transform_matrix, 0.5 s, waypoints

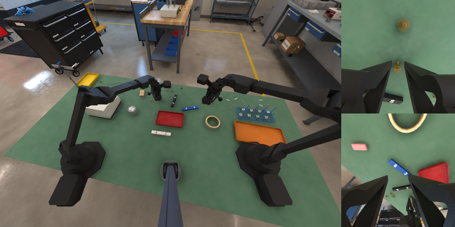R 368 -204 994, 26 23 -94, -82 57 -9, 36. L 498 85 867, 12 -18 -98, 97 21 8, 22. Head 0 55. Camera -88 0 1508, 57 0 -82, 0 -100 0
right matrix: -0.512 -0.820 0.256 0.368 -0.792 0.566 0.229 -0.204 -0.332 -0.085 -0.939 0.994; gripper: 0.036
left matrix: -0.191 0.975 0.117 0.498 0.960 0.211 -0.185 0.085 -0.205 0.077 -0.976 0.867; gripper: 0.022
head: 0.000 0.960

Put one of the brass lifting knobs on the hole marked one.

right matrix: -0.511 -0.821 0.256 0.368 -0.792 0.565 0.231 -0.204 -0.334 -0.085 -0.939 0.994
left matrix: -0.189 0.975 0.116 0.497 0.960 0.208 -0.185 0.083 -0.204 0.076 -0.976 0.865
